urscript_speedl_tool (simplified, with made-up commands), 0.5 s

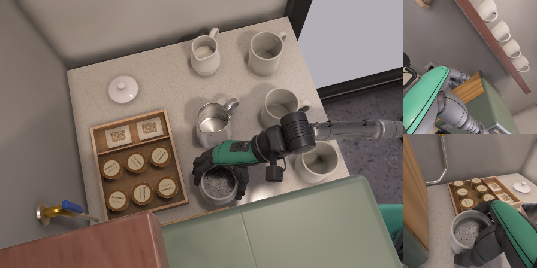R 1 814 146, -23 83 -51, -93 -3 37, 78, tips 15 1 125, 21 93 125, 3 96 125, -13 92 121, -27 89 109. L 364 401 -363, -60 2 80, 80 -1 60, 96, tips 15 12 123, 21 -106 124, 4 -106 125, -13 -107 122, -28 -104 102. Camera 889, -4 95 31, 100 5 0

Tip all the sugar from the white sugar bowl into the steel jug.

right: speedl(in_tool([0.000, 0.047, -0.163, -0.03, -0.58, -0.20]), a=5)
right: rq_move(86)
right: set_thumb([0.000, 0.000, 0.000])
right: set_index([0.000, 0.000, 0.000])
right: set_middle([0.000, 0.000, 0.000])
right: set_ring([0.000, 0.000, 0.000])
right: set_little([0.000, 0.000, 0.000])
left: speedl(in_tool([0.001, 0.001, 0.000, 0.00, 0.00, 0.00]), a=5)
left: rq_move(0)
left: set_thumb([0.000, 0.000, 0.000])
left: set_index([0.000, 0.000, 0.000])
left: set_middle([0.000, 0.000, 0.000])
left: set_ring([0.000, 0.000, 0.000])
left: set_little([0.000, 0.000, 0.000])
